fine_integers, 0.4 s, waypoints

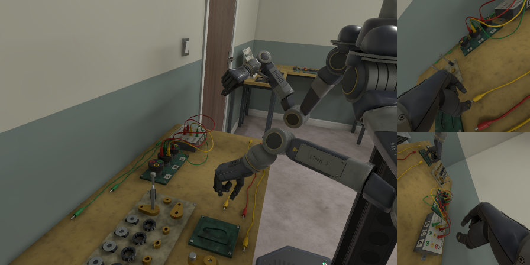R 517 -188 1036, 57 19 -80, 14 94 32, 8, tips 15 30 124, 15 63 126, 6 43 74, -10 40 66, -21 39 59. L 377 276 857, 2 0 -100, -100 -4 -2, 9, tips 15 -29 125, 15 -64 125, 6 -43 74, -10 -40 66, -22 -39 59. Base. Camera 268 914 1333, 28 -87 -40, -94 -33 6
51719,-18812,103558,3111,25224,3639,778,1484,3042,12446,1543,6292,12556,623,4348,7418,-971,3988,6583,-2124,3885,5931,37655,27610,85677,-22523,21673,-254,910,1538,-2944,12482,1514,-6376,12496,622,-4330,7416,-1010,-4022,6590,-2152,-3856,5947,0,0,0

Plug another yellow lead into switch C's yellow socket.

51752,-18966,103543,3110,25222,3641,797,1501,3105,12453,1481,6249,12549,657,4385,7365,-977,4032,6570,-2107,3896,5863,37594,26875,81372,-22217,22085,-156,912,1535,-2982,12397,1474,-6370,12492,608,-4411,7354,-1017,-4021,6579,-2068,-3847,5955,-3,8,-1
